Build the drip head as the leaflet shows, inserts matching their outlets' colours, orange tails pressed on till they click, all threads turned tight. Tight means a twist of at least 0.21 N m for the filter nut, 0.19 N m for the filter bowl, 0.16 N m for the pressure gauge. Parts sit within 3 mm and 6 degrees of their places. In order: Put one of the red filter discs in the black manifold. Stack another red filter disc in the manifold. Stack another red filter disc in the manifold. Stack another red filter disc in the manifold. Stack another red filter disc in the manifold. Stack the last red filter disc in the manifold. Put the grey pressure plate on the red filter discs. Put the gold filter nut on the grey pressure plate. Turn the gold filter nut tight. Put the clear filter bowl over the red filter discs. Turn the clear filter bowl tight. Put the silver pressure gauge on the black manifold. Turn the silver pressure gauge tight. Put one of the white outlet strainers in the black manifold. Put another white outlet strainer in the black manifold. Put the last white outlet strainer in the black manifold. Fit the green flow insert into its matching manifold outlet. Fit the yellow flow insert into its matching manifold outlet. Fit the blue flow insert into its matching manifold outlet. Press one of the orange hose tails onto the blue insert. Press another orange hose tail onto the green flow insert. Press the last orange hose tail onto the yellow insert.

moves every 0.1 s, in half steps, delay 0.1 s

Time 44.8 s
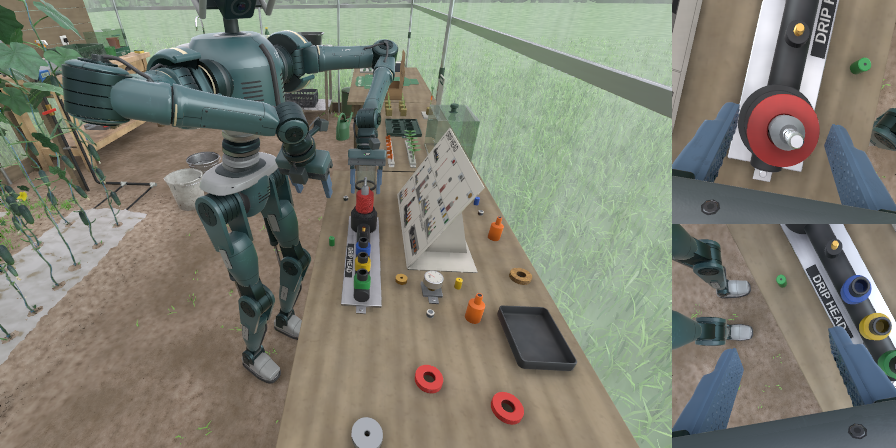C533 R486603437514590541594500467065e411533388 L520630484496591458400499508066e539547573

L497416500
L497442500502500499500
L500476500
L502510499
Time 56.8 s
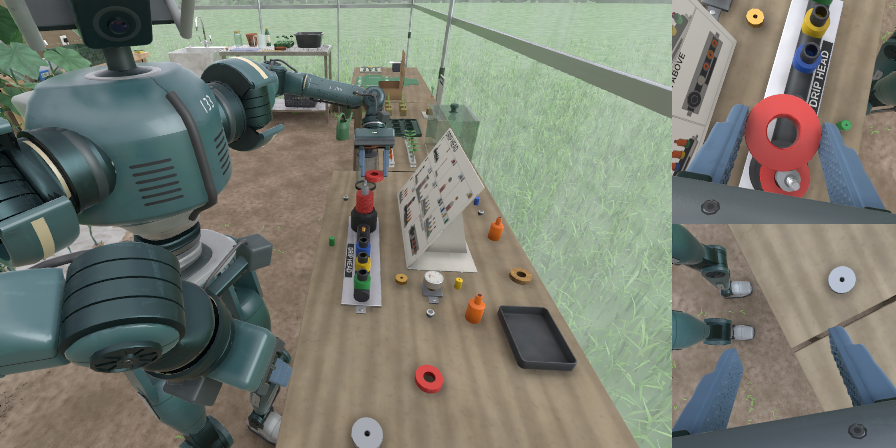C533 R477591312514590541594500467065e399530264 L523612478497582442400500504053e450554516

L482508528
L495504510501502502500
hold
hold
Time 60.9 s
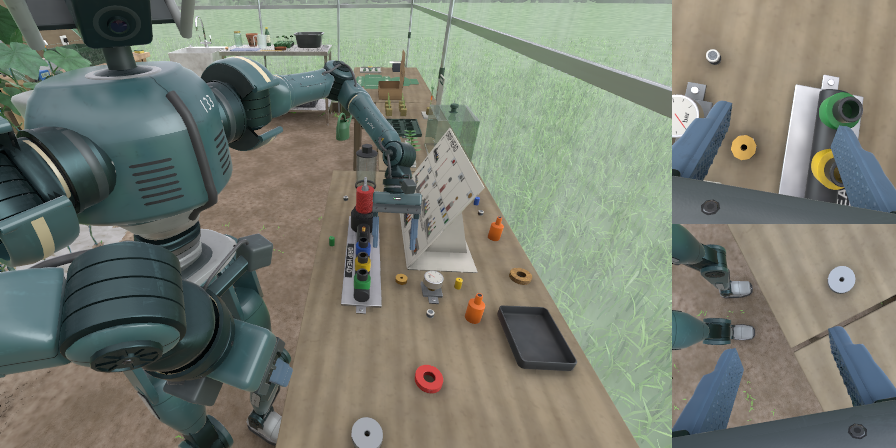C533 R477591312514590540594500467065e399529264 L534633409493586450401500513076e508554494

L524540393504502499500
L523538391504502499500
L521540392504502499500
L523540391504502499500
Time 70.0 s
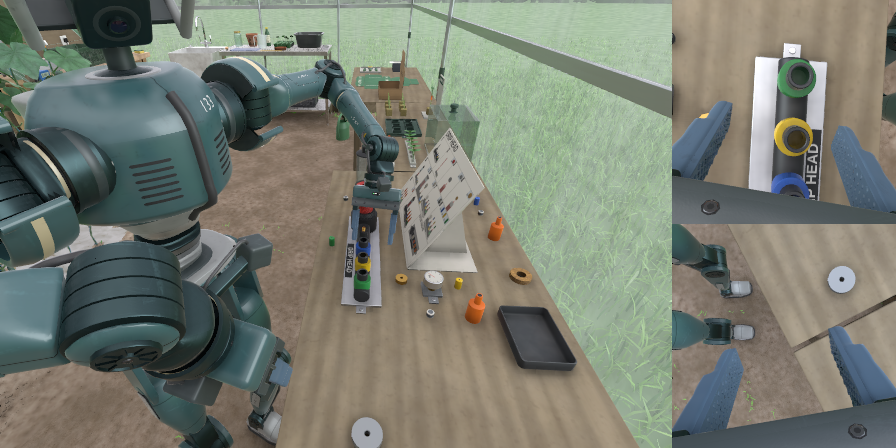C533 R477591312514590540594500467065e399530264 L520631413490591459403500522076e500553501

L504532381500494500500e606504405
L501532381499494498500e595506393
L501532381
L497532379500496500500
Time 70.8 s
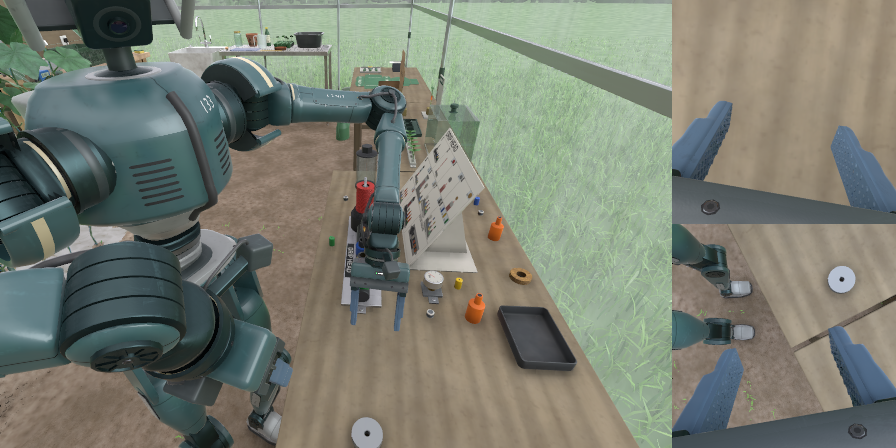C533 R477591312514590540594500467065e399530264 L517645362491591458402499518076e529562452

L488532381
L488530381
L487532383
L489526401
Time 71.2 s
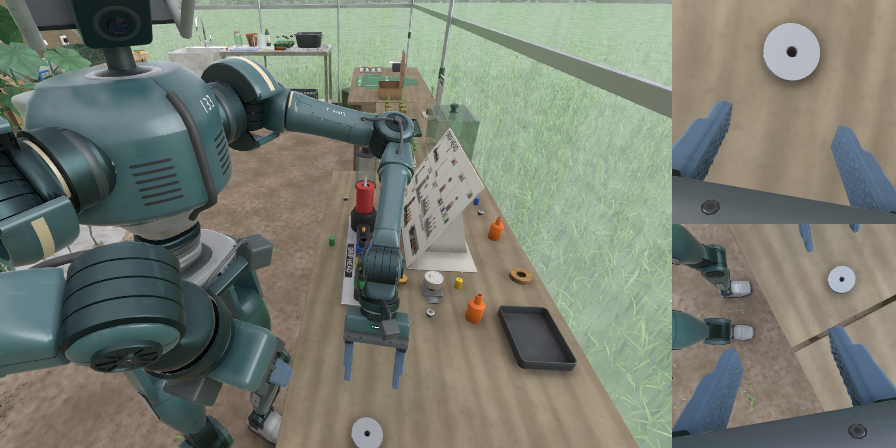C533 R477591312514590540594500467065e399529264 L514651339491591458402499518076e529567432

L492520423
L498514452
L500506479
hold
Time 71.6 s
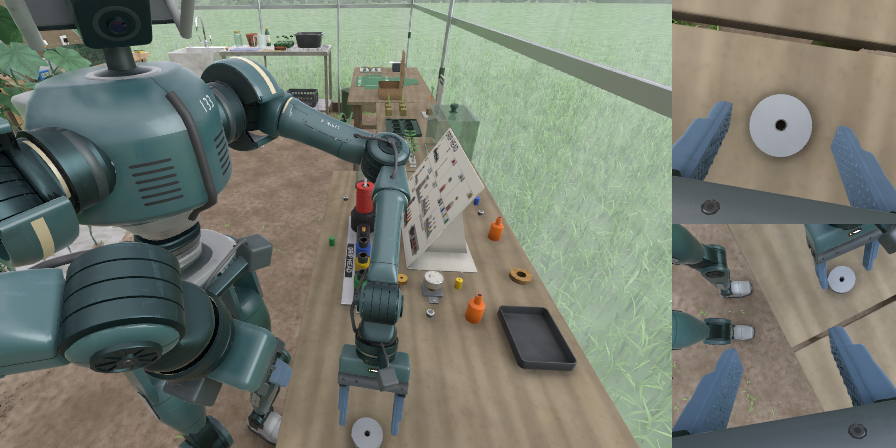C533 R477591312514590540594500467065e399530264 L512655324492591458402500518076e524573415

hold
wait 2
L501500502
hold
L501500502
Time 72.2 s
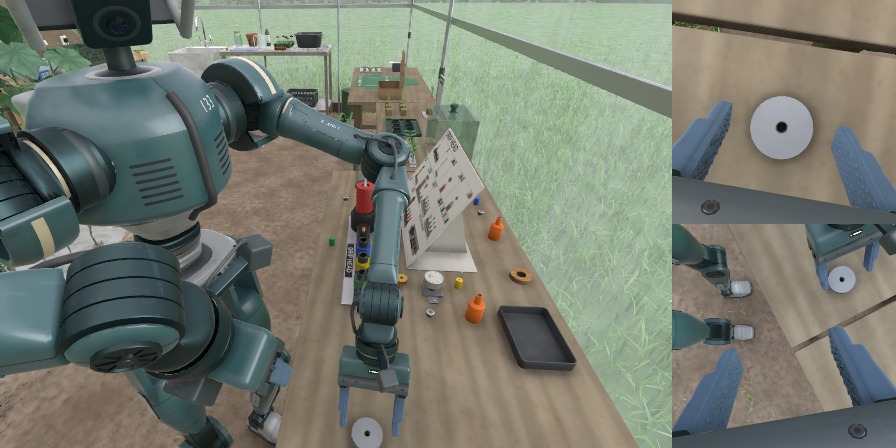C533 R477591312514590540594500467065e399530264 L512655324492590458402500518076e524573416

hold
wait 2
L497516500
L497532500500500500491
L497538500
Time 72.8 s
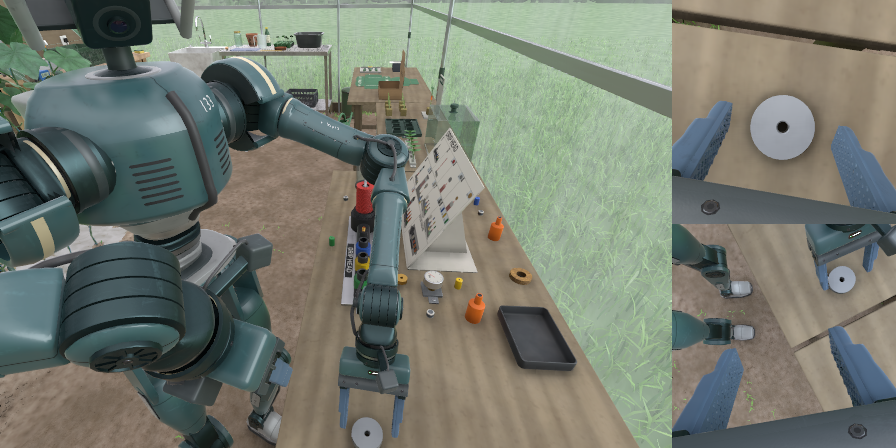C533 R477591312514590540594500467065e399530264 L512657325492590458402500518076e524574415

L500532500
L499518498
hold
L500500500
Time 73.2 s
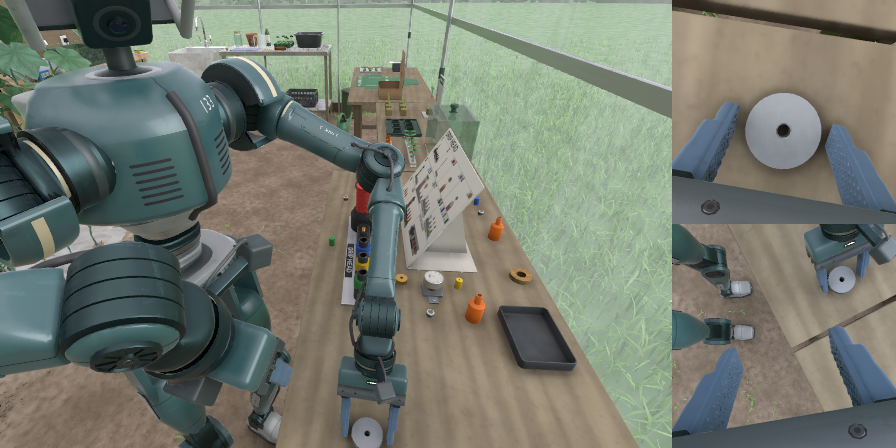C533 R477591312514590540594500467065e399530264 L512663324492590458402500518067e522578414

L501500502500500500481
hold
L500500500
hold
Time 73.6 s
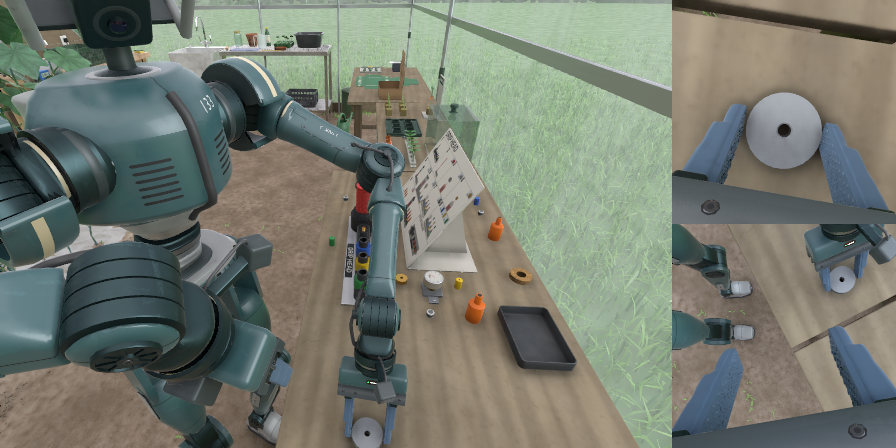C533 R477591312514590540594500467065e399530264 L512663325492590458402500518052e522578414

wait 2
L500500500500500500495
L500496500
L501482504
L507464515e516470515
L524456543500502500500
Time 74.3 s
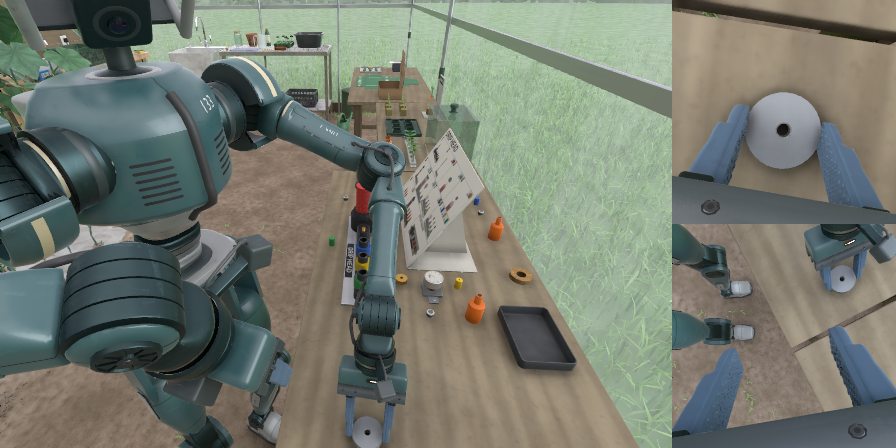C533 R477591312514590540594500467065e399529264 L512660325492590458402500518052e524575416

L538454573
L548458593500502500500
L556460602500504500500
L555462608500504500500
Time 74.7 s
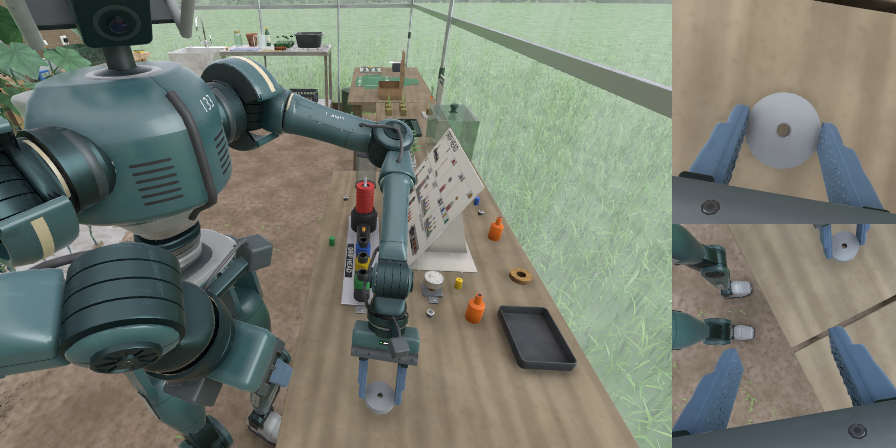C533 R477591312514590541594500467065e399529264 L519651339492590458402500519052e529568430

L552464608500504500500e500466605
L548464612e492464604
L541468613501504502500
L535468618
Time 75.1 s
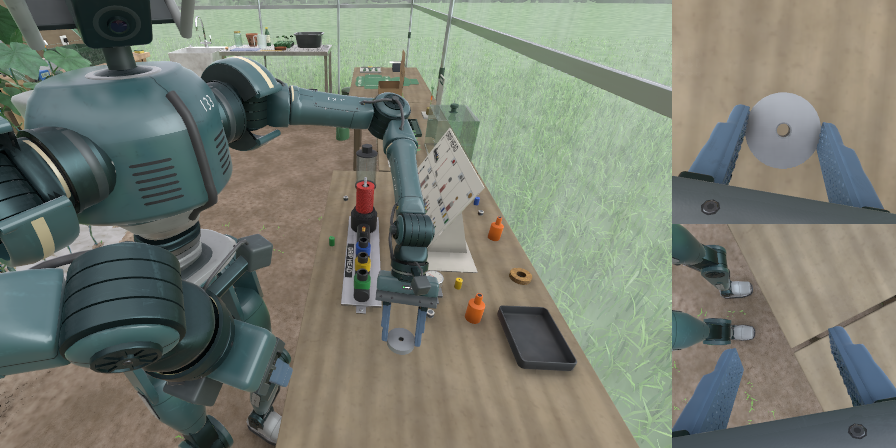C533 R477591312514590541594500467065e399530264 L532642365491590458402501522052e528560459

L526468620500504500500
L519470621
L513472620500504500500
L506472624
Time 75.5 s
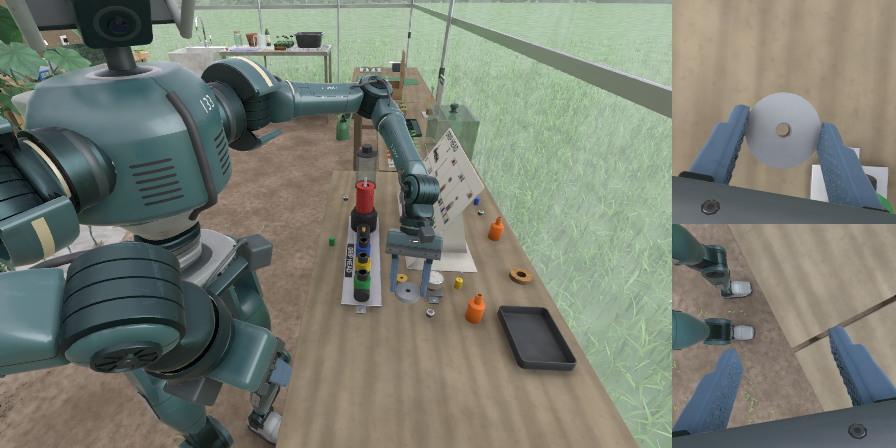C533 R477591312514590541594500467065e399530264 L537636388490590458403501524052e521557477

L499472625501504502500
L494472623
L492472623500504500500
L489468623
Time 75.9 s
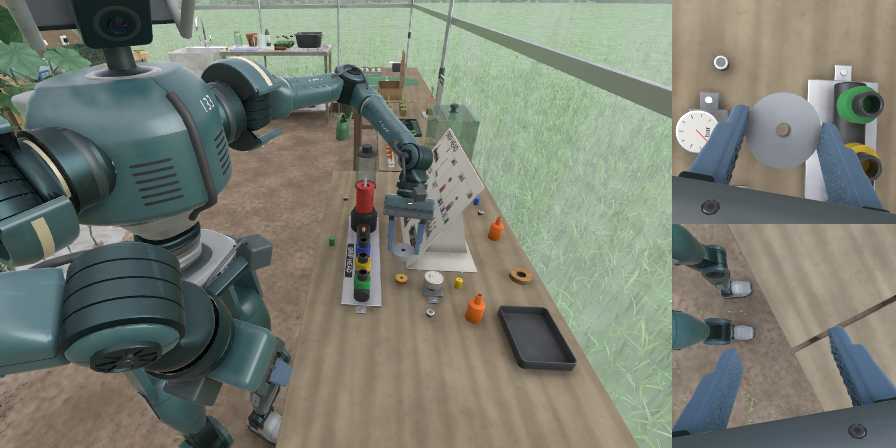C533 R477591312514590541594500467065e399530264 L538629419489590459403500526052e500553501

L486466619500504500500
L482464621e407494545
L481462619501504502500e409500535
L478460619e414502529
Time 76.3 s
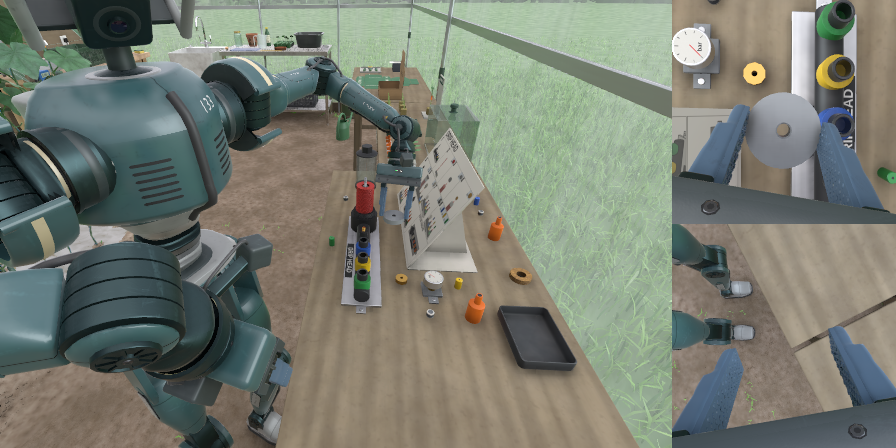C533 R477591312514590541594500467065e399530264 L535622445488590459404501529052e480552511

L475458616502504499500e417502523
L472458616e425500517
L471458614501502502500e435502510
L471462614501504502500e443502507
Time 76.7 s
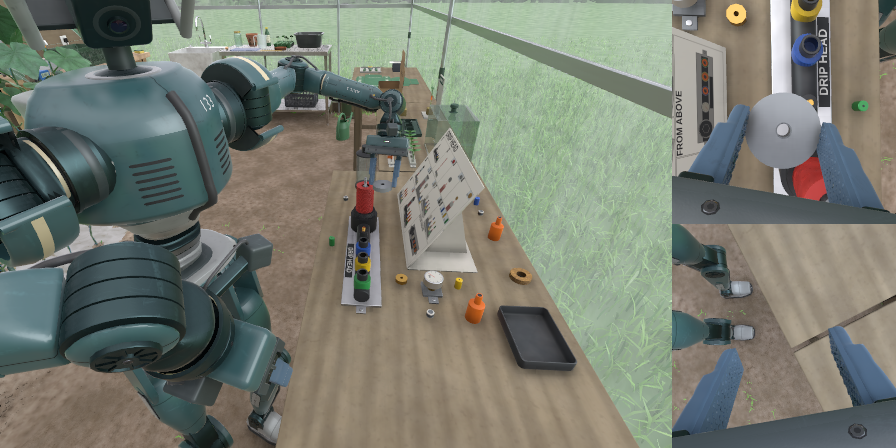C533 R477591312514590541594500467065e399529264 L529612470488590459405501531052e463552515

L474470609
L480488585
L487504559501502502500
L493508529
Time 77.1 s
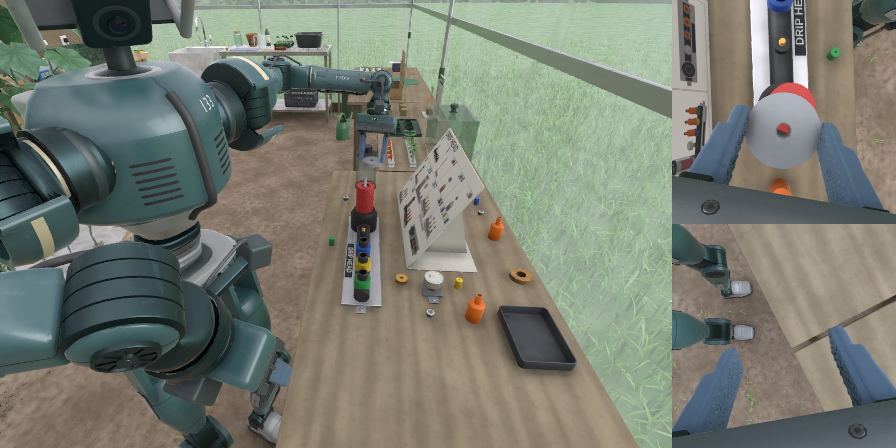C533 R477591312514590540594500467065e399529264 L524607491487590459405501532052e456551516

hold
L500502500
hold
hold
hold
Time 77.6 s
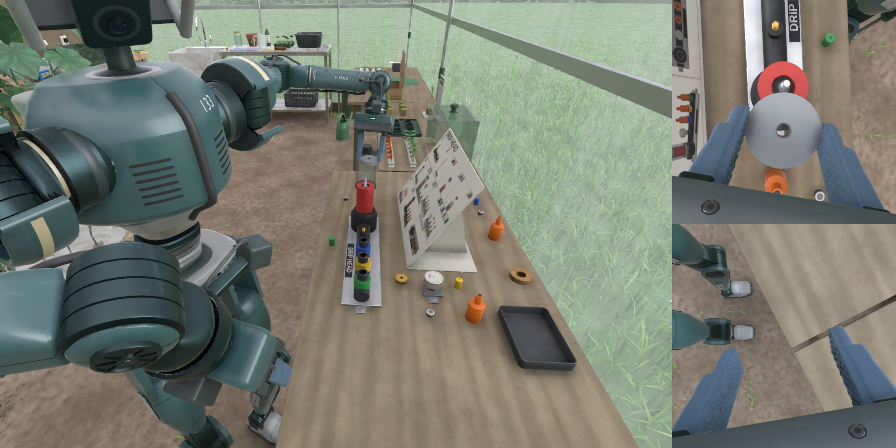C533 R477591312514590540594500467065e399529264 L524608493486591460406500533052e456551516

L495512478
L489524457
L487532454
L489532465e494506500
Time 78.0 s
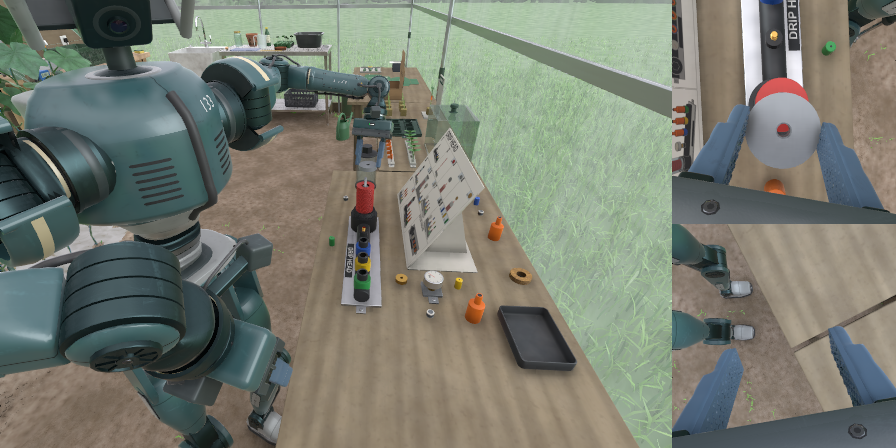C533 R477591312514590540594500467065e399529264 L522613486486591460406500533052e455551516

L494528481e497510500
L498526494
L500524500
L501524502
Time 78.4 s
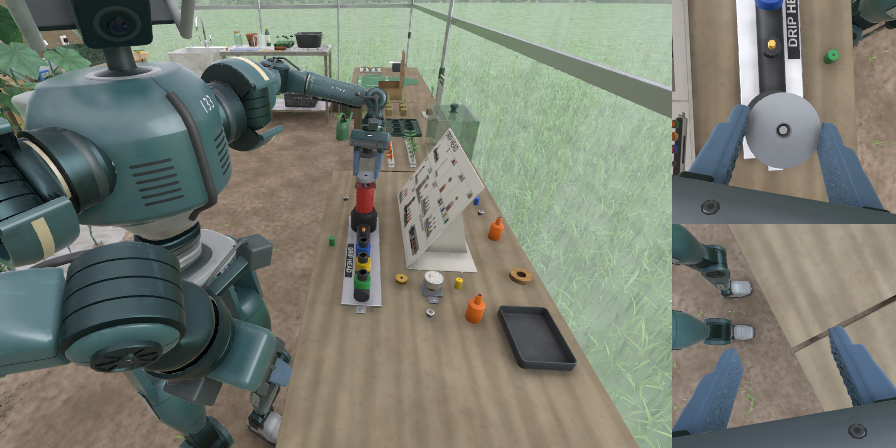C533 R477591312514590540594500467065e399530264 L521618484486590460406500533052e455553516

L500524500
L500522500
hold
L500504500
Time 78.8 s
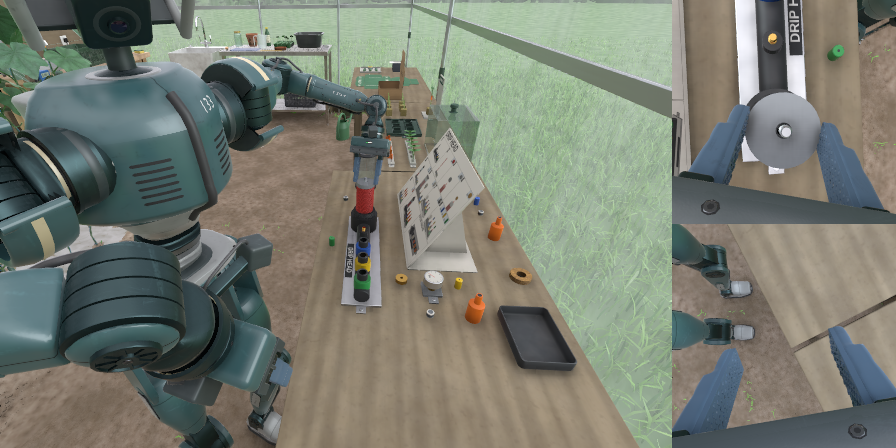C533 R477591312514590540594500467065e399530264 L521623484486590460406500533052e456553516

hold
hold
L500502500500500500515
hold
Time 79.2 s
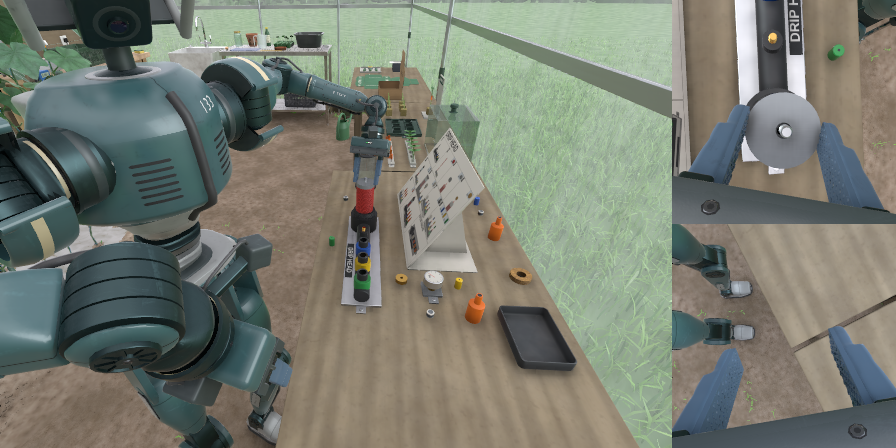C533 R477591312514590540594500467065e399530264 L521623484486591460406500533058e456553516

L500500500
hold
L500486500
L500464500
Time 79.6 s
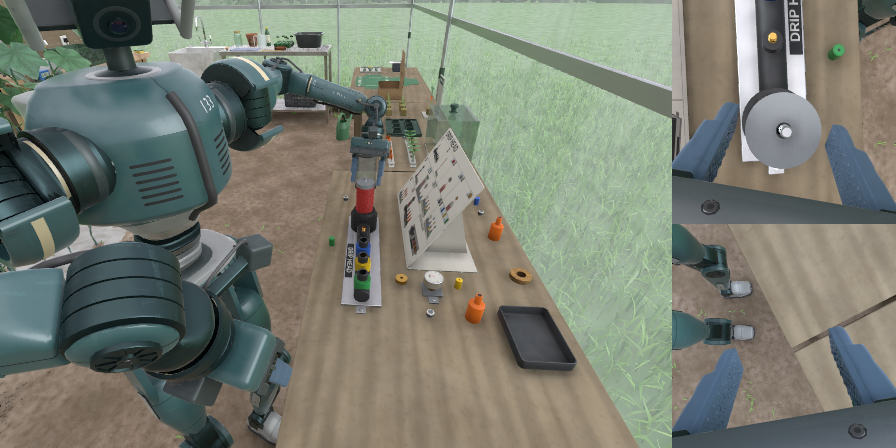C533 R477591312514590540594500467065e399530264 L521622484486591460406500533067e456552516

L500454494502498499500
L501458486504496499500
L506474464507490499488e497502500
L513498431510486497500
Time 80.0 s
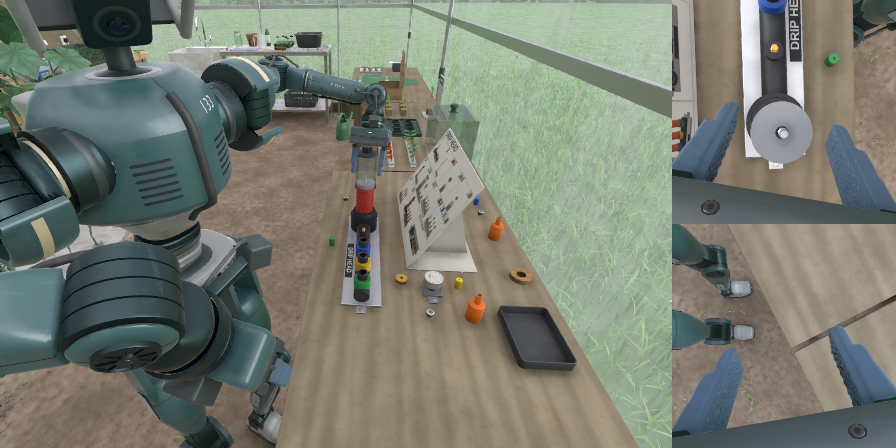C533 R477591312514590540594500467065e399530264 L521614480488592462404500529064e455552516

L520518409513482497500
L522534400516480497500
L526546401517478499500
L533556406517476499500
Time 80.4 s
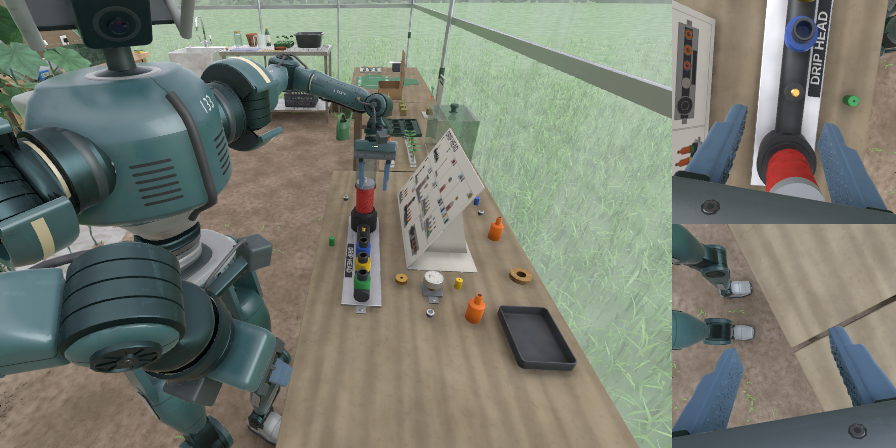C533 R477591312514590540594500467065e399530264 L526620459495596472401500516055e467550515

L537562411517476499500
L538568415517478499500
L538570418517478499500
L538572421517476499500
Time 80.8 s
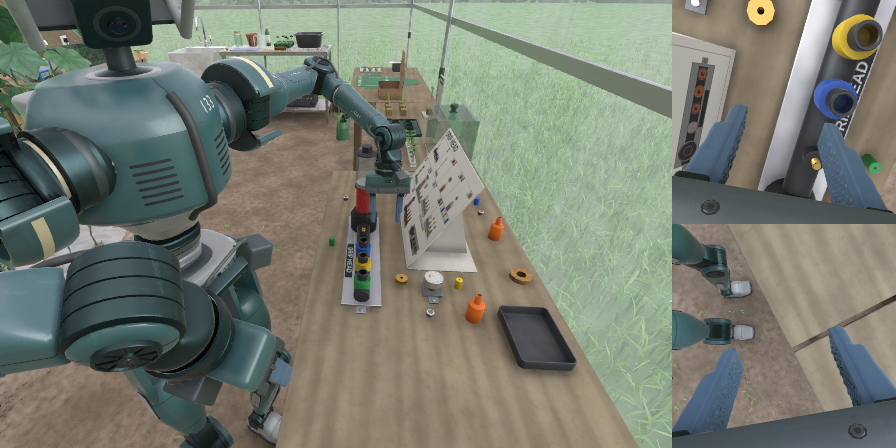C533 R477591312514590540594500467065e399530264 L534635440500599485400500499055e492552506

L536574422517476501500e613526417
L533572425517478501500e602526407
L529564438514482501500e579524414
L521552456511486501500
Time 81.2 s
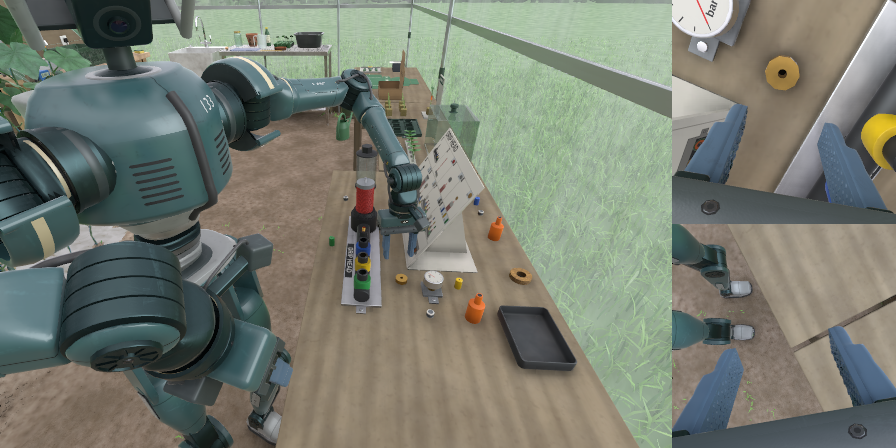C533 R477591312514590540594500467065e399530264 L540651424500600497401500484055e514558486

L510534475506490500500
L503516492
hold
L500498500500500500500
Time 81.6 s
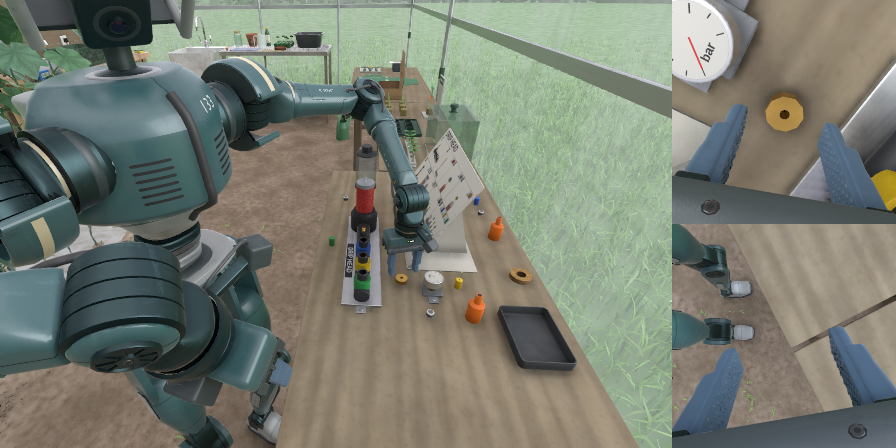C533 R477591312514590540594500467065e399530264 L542655421500600500402500479055e518560481

hold
hold
hold
L498516501
